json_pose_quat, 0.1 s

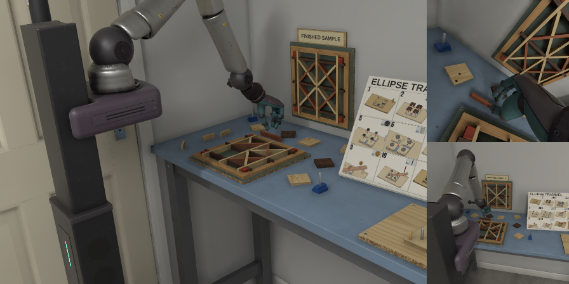R 634 39 930, 6 0 -100, 100 -4 6, 16, tips 15 32 124, 24 63 125, 6 63 125, -10 41 66, -22 39 60. Base. Camera -475 -1225 1508, 53 78 -35, 81 -59 -8
{"arm": {"position": [0.634, 0.039, 0.930], "rotation": [0.022, 0.720, 0.693, 0.022], "gripper": 0.016, "thumb": [0.015, 0.032, 0.124], "index": [0.024, 0.063, 0.125], "middle": [0.006, 0.063, 0.125], "ring": [-0.010, 0.041, 0.066], "little": [-0.022, 0.039, 0.060]}, "base": [0.000, 0.000, 0.000]}

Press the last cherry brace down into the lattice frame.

{"arm": {"position": [0.633, 0.039, 0.927], "rotation": [0.022, 0.720, 0.693, 0.023], "ring": [-0.010, 0.040, 0.067], "little": [-0.021, 0.039, 0.060]}}
